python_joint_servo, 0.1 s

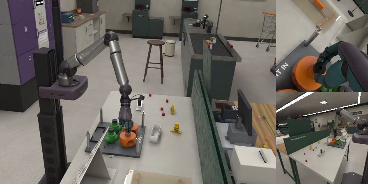R joints -11 54 -39 102 -11 16 80, 514 -247 121, 1 1 -100, 18 -98 -1, 25, tips 15 26 124, 24 66 125, 6 65 125, -10 43 56, -22 41 51. Torso joints 829. Base. Camera 724 -1582 964, -11 91 -40, 99 13 4
arm.servo_j([-0.188, 0.949, -0.678, 1.780, -0.193, 0.275, 1.395])
arm.gripper.move(0.025)
arm.move_thumb(0.015, 0.026, 0.124)
arm.move_index(0.024, 0.066, 0.125)
arm.move_middle(0.006, 0.065, 0.125)
arm.move_ring(-0.010, 0.043, 0.056)
arm.move_little(-0.022, 0.041, 0.051)
torso.move(0.829)
base.move(0.000, 0.000, 0.000)

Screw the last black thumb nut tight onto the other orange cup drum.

arm.servo_j([-0.189, 0.972, -0.677, 1.773, -0.175, 0.275, 1.417])
arm.gripper.move(0.010)
arm.move_thumb(0.017, 0.045, 0.118)
arm.move_index(0.022, 0.055, 0.122)
arm.move_middle(0.006, 0.058, 0.122)
arm.move_little(-0.021, 0.041, 0.051)
